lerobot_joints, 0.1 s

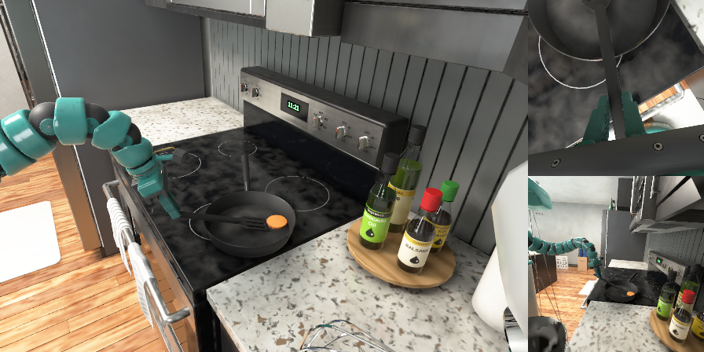R joints 3 8 -28 24 -62 -31 11, 661 -68 90, 35 -13 -93, -34 -94 0, 17. Torso joints 880. Camera 473 -711 561, 49 71 -50, 83 -56 3
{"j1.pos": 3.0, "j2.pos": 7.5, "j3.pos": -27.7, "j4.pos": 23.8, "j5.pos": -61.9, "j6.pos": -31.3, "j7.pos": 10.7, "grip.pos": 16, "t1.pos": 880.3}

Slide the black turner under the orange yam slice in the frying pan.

{"j1.pos": 2.7, "j2.pos": 7.3, "j3.pos": -27.7, "j4.pos": 24.1, "j5.pos": -61.9, "j6.pos": -30.8, "j7.pos": 10.0, "grip.pos": 0, "t1.pos": 880.3}
